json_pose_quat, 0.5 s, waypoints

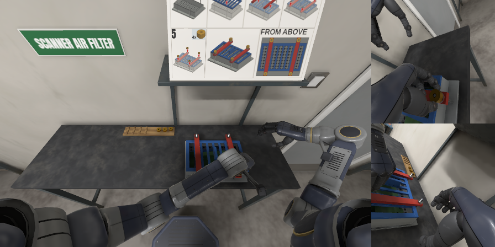R 453 -378 181, 21 31 -93, 53 76 38, 65, tips 15 7 124, 21 86 126, 4 87 125, -12 87 122, -28 89 109. L 335 -242 102, 0 0 -100, -57 82 0, 6, tips 4 -33 125, 26 -62 126, 6 -45 69, -10 -42 62, -21 -41 56. Base. Head 0 49. Camera 111 -3 685, 66 0 -75, 0 -100 0
{"right": {"position": [0.453, -0.378, 0.181], "rotation": [0.055, 0.295, 0.936, 0.184], "gripper": 0.065, "thumb": [0.015, 0.007, 0.124], "index": [0.021, 0.086, 0.126], "middle": [0.004, 0.087, 0.125], "ring": [-0.012, 0.087, 0.122], "little": [-0.028, 0.089, 0.109]}, "left": {"position": [0.335, -0.242, 0.102], "rotation": [0.002, -0.299, 0.954, 0.001], "gripper": 0.006, "thumb": [0.004, -0.033, 0.125], "index": [0.026, -0.062, 0.126], "middle": [0.006, -0.045, 0.069], "ring": [-0.010, -0.042, 0.062], "little": [-0.021, -0.041, 0.056]}, "base": [0.000, 0.000, 0.000], "head": [0.001, 0.850]}

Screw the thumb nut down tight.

{"right": {"position": [0.453, -0.377, 0.181], "rotation": [0.055, 0.294, 0.937, 0.183], "gripper": 0.064, "thumb": [0.015, 0.006, 0.124], "ring": [-0.013, 0.087, 0.122]}, "left": {"rotation": [0.003, -0.302, 0.953, 0.001], "gripper": 0.007, "thumb": [-0.001, -0.031, 0.124], "index": [0.030, -0.063, 0.125], "middle": [0.006, -0.045, 0.068], "ring": [-0.010, -0.042, 0.061]}}
